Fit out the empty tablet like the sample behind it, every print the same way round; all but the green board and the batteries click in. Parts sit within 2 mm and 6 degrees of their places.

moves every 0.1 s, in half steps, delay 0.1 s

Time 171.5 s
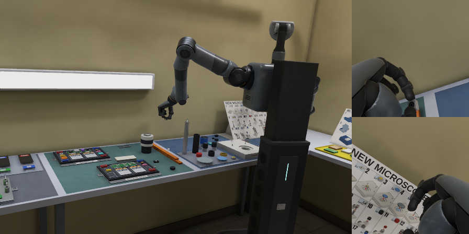C512 R647569793500600500453500588016t517524608i526569609m506544575r487540567e706576722 L489608708500600500580500440002t517468608i525443609m506455563r486458556e513498626

L502498501 B511501528
R505500498 L504498502499500502500 B507501519
B503501510
R504498497 L503498499
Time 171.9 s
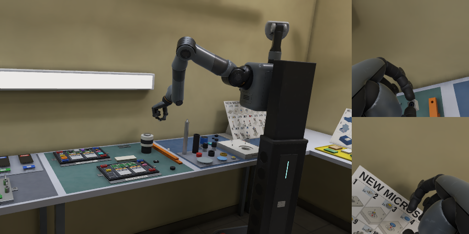C512 R634569798500600500446500584016t517524608i526569609m506544575r487540567e700576729 L483608701500600500585500447002t517468608i525443609m506455563r486458556e513498622

hold
hold
hold
L489506478500492500500 B500500500
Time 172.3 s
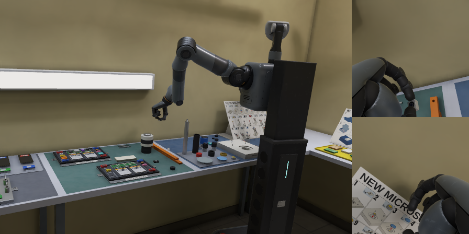C512 R635569797500600500446500584016t517524608i526569609m506544575r487540567e700576729 L483608701500600500585500447002t517468608i525443609m506455563r486458556e513498622

L480510453500484500500
L469512427500474500500
L461512411500468500500
L456512404500466500500
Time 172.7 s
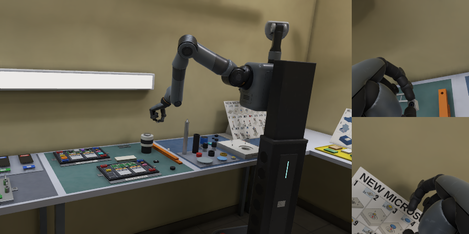C512 R635569797500600500446500584016t517524608i526569609m506544575r487540567e700576729 L478610689500600500591500460002t517468608i525443609m506455563r486458556e515493622

L455510401499464502500
L454512403499464502500
L456516404500464500500
L455522406500462500500
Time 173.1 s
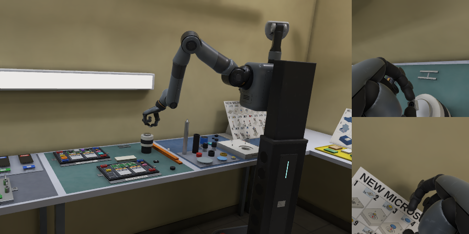C512 R634569797500600500446500584016t517524608i526569609m506544575r487540567e700576729 L469613668499600500599501485002t517468608i525443609m506455563r486458556e518490621

L456526408499462502500
L458532409499464502500
L458536409498464499500
L457538411498462499500
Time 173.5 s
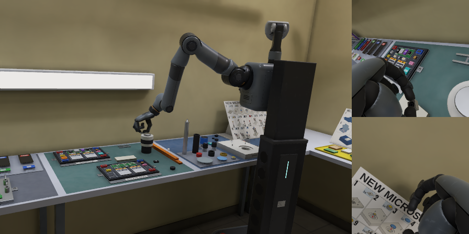C512 R634569797500600500446500584016t517524608i526569609m506544575r487540567e700576729 L459619648499600500599501513002t517468608i525443609m506455563r486458556e515494620

L454536412500462500500
L452534411500464500500
L450532412500464500500
L450528412500464500500
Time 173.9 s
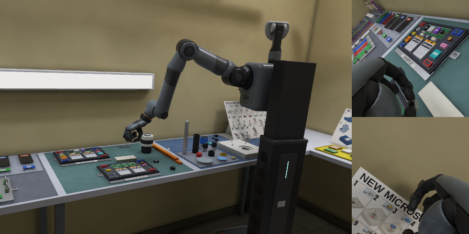C512 R634569797500600500446500584016t517524608i526569609m506544575r487540567e700576729 L449627628500600500592500540002t517468608i525443609m506455563r486458556e512502618

L447526413500466500500
L447528413500468500500
L451530415500470500500i499508495
L456534422499474502500
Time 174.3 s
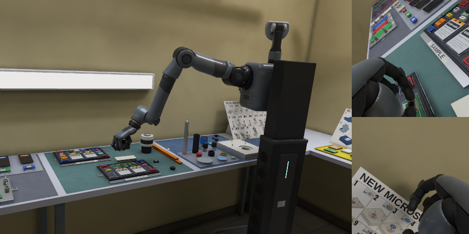C512 R635569797500600500446500584016t517524608i526569609m506544575r487540567e700576729 L438633609501600500579499562002t517468608i525443609m506455563r486458556e510513616

L463536433497480501500
L474532447498486499500
L484524466499492502500
L492512485499496502500
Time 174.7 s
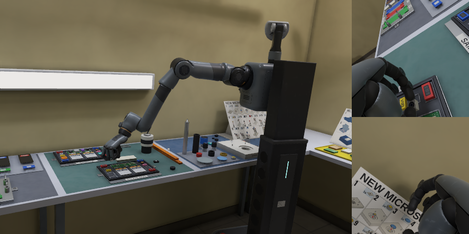C512 R634569797500600500446500584016t517524608i526569609m506544575r487540567e700576729 L431640595501600500569499572002t517468608i525443609m506455563r486458556e508525615

hold
hold
hold
L488518489498502499500
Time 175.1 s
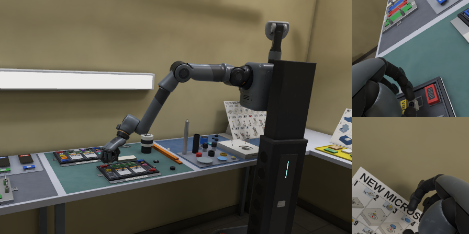C512 R635569797500600500446500584016t517524608i526569609m506544575r487540567e700576729 L431641594500600500569500573002t517468608i525443609m506455563r486458556e508525615

L479534480
L485530485
L492514494
L499506497
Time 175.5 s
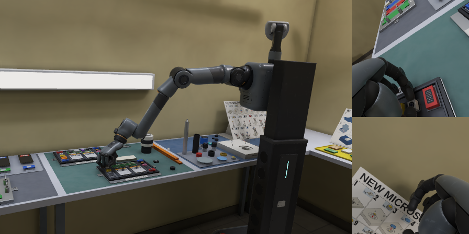C512 R634569797500600500446500584016t517524608i526569609m506544575r487540567e700576729 L428647591501600499569500572002t517468608i525443609m506455563r486458556e508534615

L503504499
hold
hold
L500504500
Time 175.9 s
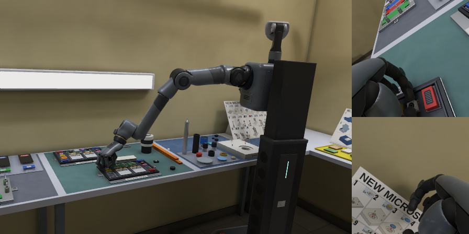C512 R635569797500600500446500584016t517524608i526569609m506544575r487540567e700576729 L428647591501600499569500572002t517468608i525444609m506455563r486458556e509534615

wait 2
Lt501497499i500504498
Lt500501500i500501500
Li500499500
Lt500502500i500498500
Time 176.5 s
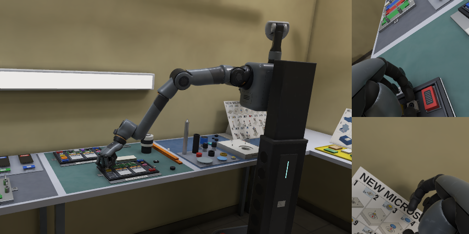C512 R635569797500600500446500584016t517524608i526569609m506544575r487540567e700576729 L428647591501600499569500572002t517469607i525444609m506455563r486458556e509535615

Lt500503500i500497500
Lt500503500i500497500
Lt500503500i500495500m500500502r500501502
Lt501500500m500501506r500501505
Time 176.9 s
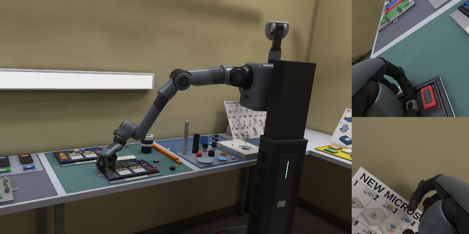C512 R634569797500600500446500584016t517524608i526569609m506544575r487540567e700576729 L428647591501600499569500572007t517472607i525440609m506455563r486458557e509535615

L502490501500502500500t500499500m500502507r500501505
L504476505500504500500m500501507r500501506
L513460514497510501500i500499500m500500505r500501505
L526450532497518501500m500499504
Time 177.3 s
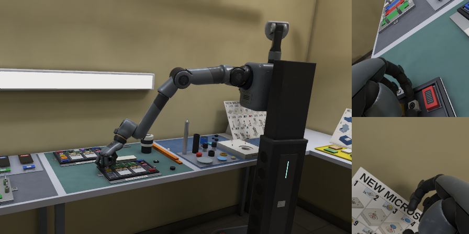C512 R634569797500600500446500584016t517524608i526569609m506544575r487540567e700576729 L428644592501600499571500571007t517471607i525437609m506457572r487459563e508528615

L537448549496526498500t500505500i500494500r500500502
L547452564496534498500
L554458572496538498500r500500501
L557464576496538498500
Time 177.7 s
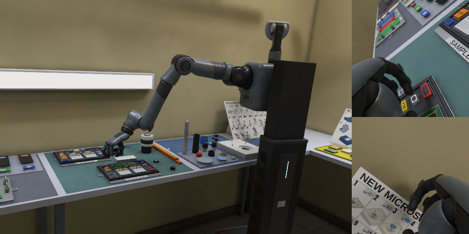C512 R635569797500600500446500584016t517524608i526569609m506544575r487540567e700576729 L437633603500600495584503554015t517475607i526432609m506456575r487460566e510511616

L554466577496538498500
L554470577498540499500
L554472577498540499500
L554474577496538498500
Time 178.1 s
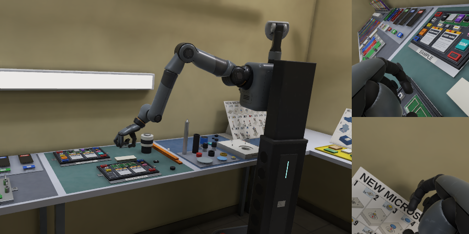C512 R634569797500600500446500584016t517524608i526569609m506544575r487540567e700576729 L449626619499600492596504528016t517476607i526431609m506456575r487460567e513499619

L553476578496538498500
L555478579497538501500
L555478579497538501500
L556480578497538501500
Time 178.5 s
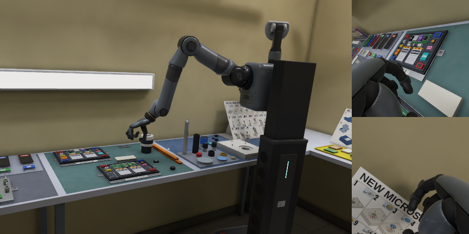C512 R634569797500600500446500584016t517524608i526569609m506544575r487540567e700576729 L460621636496599490600504499016t517476607i526431609m506456575r487460567e516492621

L557482576497538501500
L556482578497538501500
L555484579497538501500
L558486579497538501500
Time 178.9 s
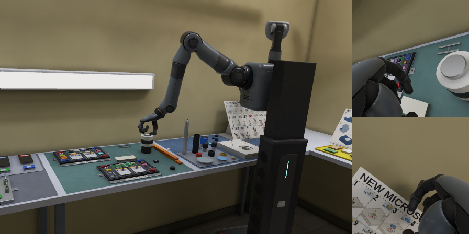C512 R635569797500600500446500584016t517524608i526569609m506544575r487540567e700576729 L472617653492599489596505471016t517476607i526431609m506456575r487460567e518488622

L558486579499538502500
L558488579499538502500
L560492580499538502500
L560494580499538502500
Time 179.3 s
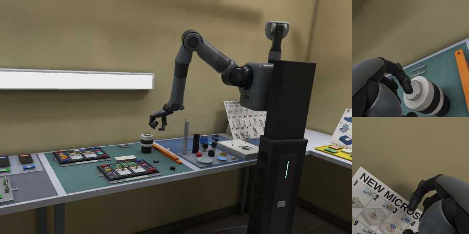C512 R635569797500600500446500584016t517524608i526569609m506544575r487540567e700576729 L484614671487599491583505445016t517476607i526431609m506456575r487460567e518489623

L560494580499538502500
L560496578499536502500
L560500578499538502500
L560504578499538502500
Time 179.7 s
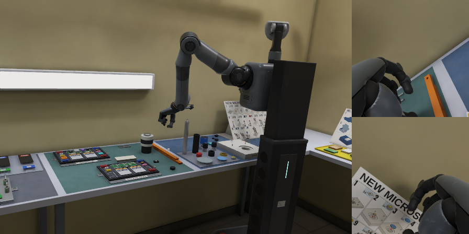C512 R634569797500600500446500584016t517524608i526569609m506544575r487540567e700576729 L497613688483598494564506424016t517476607i526431609m506456575r487460567e515494622

L560506578500538500500
L560508578500538500500
L560510578502538501500
L561512576501538503500
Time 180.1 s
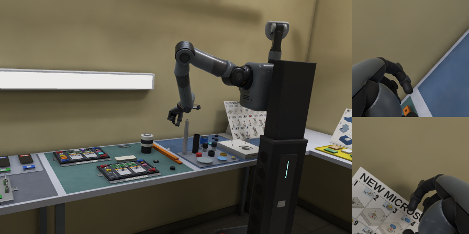C512 R634569797500600500446500584016t517524608i526569609m506544575r487540567e700576729 L510615706482598498540506408016t517476607i526431609m506456575r487460567e509511620

L561514576499538502500
L561518576499538502500
L561520576500538500500
L561522576500538500500
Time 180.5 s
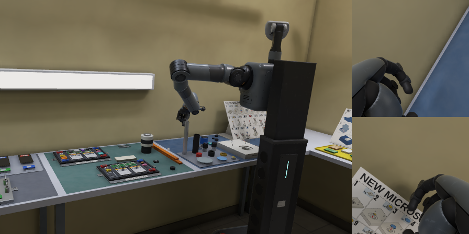C512 R634569797500600500446500584016t517524608i526569609m506544575r487540567e700576729 L523618723481598503513506401016t517476607i526431609m506456575r487460567e506533624

L562524574502540501500
L562526574502540501500
L561528573500538500500
L561528573500538500500
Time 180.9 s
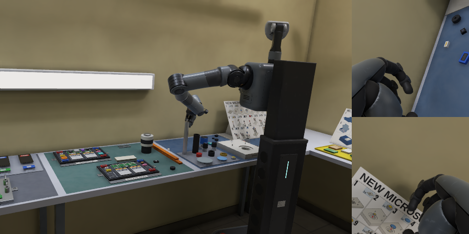C512 R634569797500600500446500584016t517524608i526569609m506544575r487540567e700576729 L537624740482598509483506402016t517476607i526431609m506456575r487460567e506547637

L561530573500538500500
L562532574500538500500
L562534574502538501500
L561536573502538501500
